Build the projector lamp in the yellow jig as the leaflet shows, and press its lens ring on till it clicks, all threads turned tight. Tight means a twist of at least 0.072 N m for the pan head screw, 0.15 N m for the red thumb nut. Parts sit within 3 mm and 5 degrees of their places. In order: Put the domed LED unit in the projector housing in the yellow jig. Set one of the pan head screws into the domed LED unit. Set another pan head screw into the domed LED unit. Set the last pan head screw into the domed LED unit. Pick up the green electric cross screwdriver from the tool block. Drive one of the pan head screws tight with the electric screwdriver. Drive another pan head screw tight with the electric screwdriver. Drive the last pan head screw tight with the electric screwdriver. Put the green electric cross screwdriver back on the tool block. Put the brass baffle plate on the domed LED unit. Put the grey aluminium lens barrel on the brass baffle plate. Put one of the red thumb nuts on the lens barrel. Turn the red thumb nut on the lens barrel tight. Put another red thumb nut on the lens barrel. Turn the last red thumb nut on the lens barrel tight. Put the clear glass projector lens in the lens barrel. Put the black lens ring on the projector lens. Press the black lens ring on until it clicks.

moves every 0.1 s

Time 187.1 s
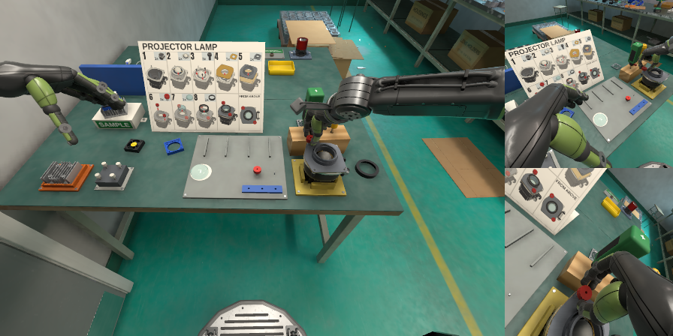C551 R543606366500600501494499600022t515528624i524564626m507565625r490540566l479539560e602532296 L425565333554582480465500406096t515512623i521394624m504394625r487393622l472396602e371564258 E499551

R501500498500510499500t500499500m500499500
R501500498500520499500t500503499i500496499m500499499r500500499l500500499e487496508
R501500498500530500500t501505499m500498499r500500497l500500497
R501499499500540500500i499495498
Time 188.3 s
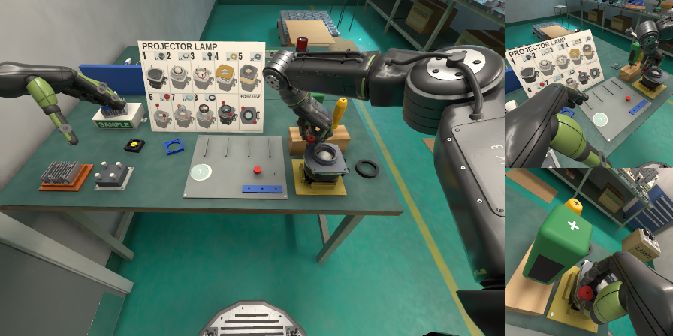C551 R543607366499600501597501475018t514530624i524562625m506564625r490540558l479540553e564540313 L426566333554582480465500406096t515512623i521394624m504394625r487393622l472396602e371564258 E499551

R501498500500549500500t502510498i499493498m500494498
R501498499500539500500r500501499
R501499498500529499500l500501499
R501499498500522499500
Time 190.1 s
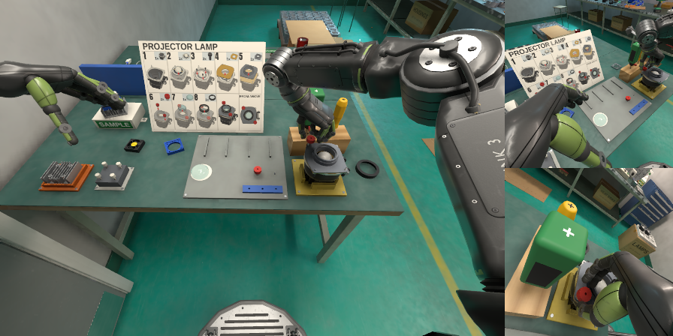C551 R543605366500600501599501488030t515525624i524570625m506570625r490540564l479540557e563534312 L426565333554582480465500406096t515512623i521394624m504394625r487393622l472396602e371564258 E499551

R501499498500451500500r500500502l500500502
R501499498500450500500
R501499498500450500500r500500501
R501500498499450500500l500500501
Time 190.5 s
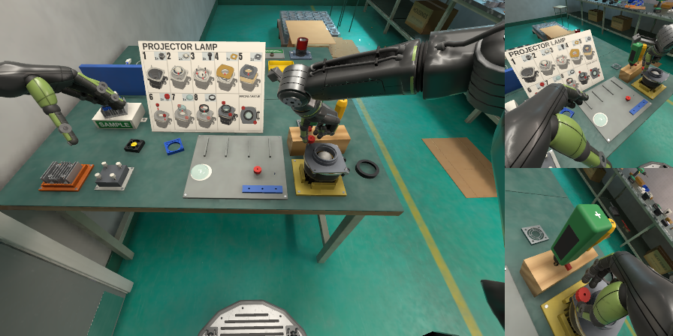C551 R543605366500600501581499558030t515525624i524570625m506569625r490540566l478540558e578528307 L426565333554582480465500406096t515512623i521394624m504394625r487393622l472396602e371564258 E499551

R501500497499450500500e544503483
R501500498500451501500
R501501498500452501500l501499501
R501501499500459501500
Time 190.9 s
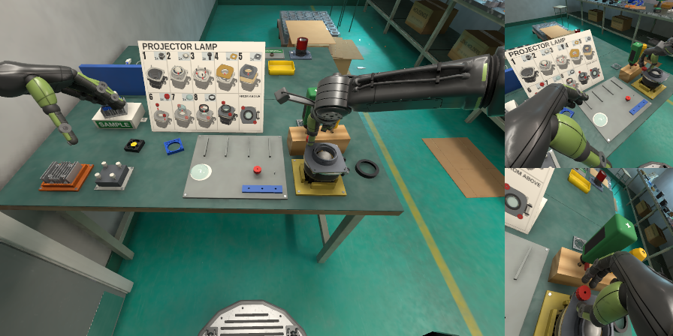C551 R543606366500600501521499598030t515525624i524570625m506569625r490540566l478539559e596529299 L426565333554582480465500406096t515512623i521394624m504394625r487393622l472396602e371564258 E499551

R501501500500468501500
R501500501500482501500
hold
hold
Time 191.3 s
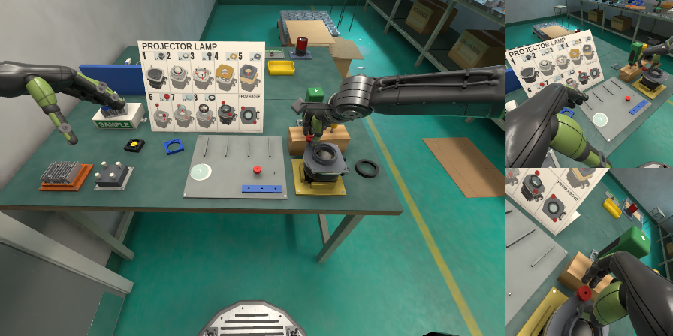C551 R543606366499600501491499600030t515525624i524570625m506569625r490540566l479539560e602531296 L425565333554582480465500406096t515512623i521394624m504394625r487393622l472396602e370564258 E499551

hold
R501500498500501500500t500504500i500496500m500496500
R501500498501502500500
R501500498500506499500i500496500m500496500
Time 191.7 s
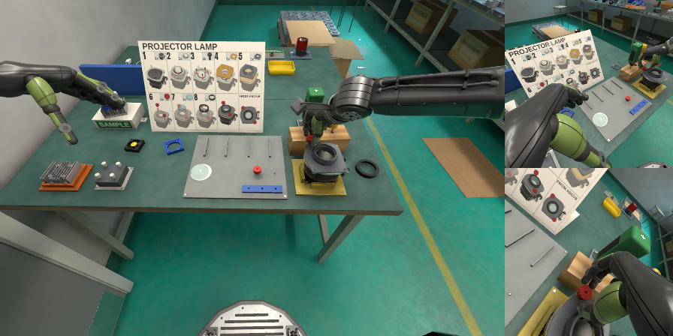C551 R543606366500600501492499600024t515528624i524567625m506567625r490540566l479539560e602531296 L425565333554582480465500406096t515512623i521394624m504394625r487393622l472396602e371564258 E499551

R501500498500510499500t500503500i500496500m500496500
R500499499500520500500i499499500m500499500l500500499
R500499499500530500500t501506499i499497499m500498499r500500497l500500498e479496513
R500500499500540500500t502507498i499497499m500497498l501500497
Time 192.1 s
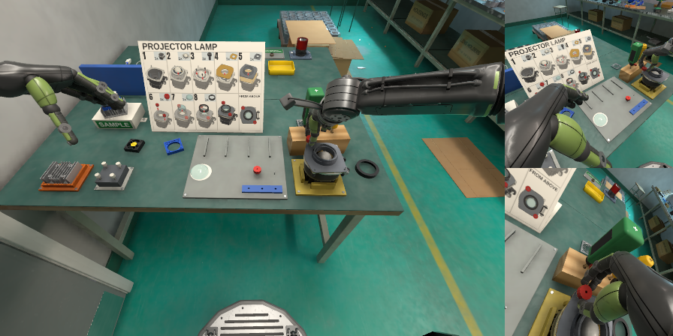C551 R543606366500600501521499598020t514530624i524565625m506565625r490540565l479539559e596531299 L425565333554582480465500406096t515512623i521394624m504394625r487393622l472396602e370564258 E499551

R501499500501548500500t502508498i500496499r500500497e461499521
R500499500501552500500t502508498m500497499r500500497l501501497
R500498500500553500500r500500497e456507520
R500498500500553500500t502509498i499495499m500496499r500500497l500500498
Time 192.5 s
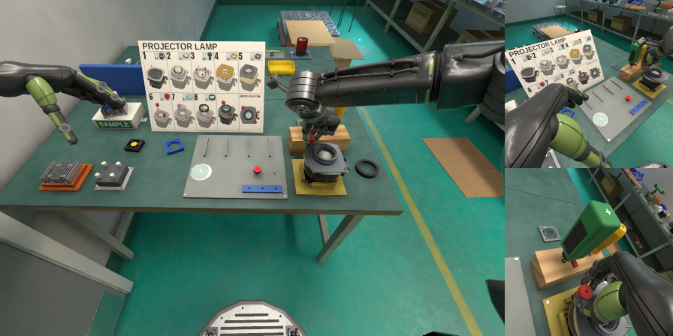C551 R543607366500600501581500558018t514531624i524564625m506564624r490540561l479540555e580532308 L426565333554582480465500406096t515512623i521394624m504394625r487393622l472396602e371564258 E499551

R500498500500553500500m500495499r500500497l500500498
R501498500500553500500t502510498i499495499l500500498e460518512
R501498500500552500500
R500498500500551500500r500501498l500501498
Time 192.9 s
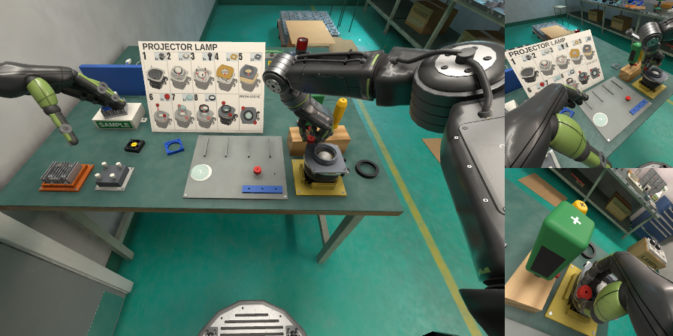C551 R543607366500600501599500484018t514531624i524564625m507563625r490540559l479540553e564540313 L426566333554582480465500406096t515512623i521394624m504394625r487393622l472396602e371564258 E499551

R500499500500549500500
R500499499501540500500
R501499498500529500500t503508498r499501499l500501499
R501499498500521500500t502507498
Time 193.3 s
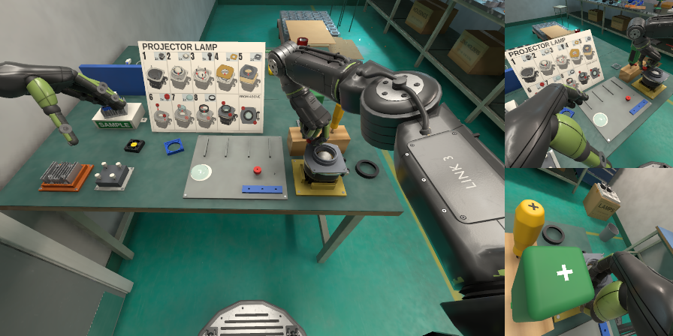C551 R542607366500600500573500431018t515531624i524564625m507563625r490541557l478541552e551549314 L426566333554582480465500406096t515512623i521394624m504394625r487393622l472396602e371564257 E499551

R501499499501512500500t502507498m499497499r500501499l500501499
R501498499t501507498i499495499r500502499
R501499498500500501500
Rt501508497i499494498m500496498
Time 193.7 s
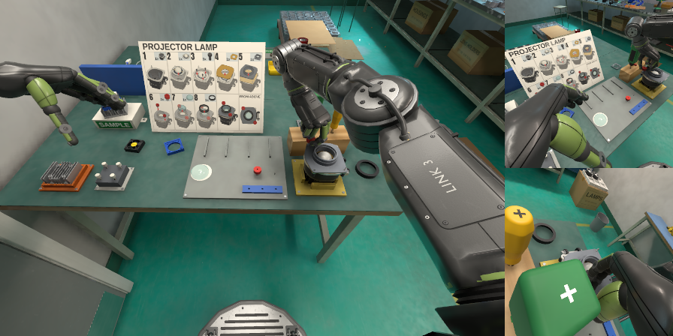C551 R542607366499600501565501424018t515531624i524565626m506563625r490543556l478542551e547550314 L426566333554582480465500406096t515512623i521394624m504394625r487393622l472396602e371564258 E499551

hold
Rt501505499i499495499m500498500
R501498498t501506499i499495499m500497500
Rt501503500i499498500m500499500
R502499499500501500500t500500499i500500499m500500499
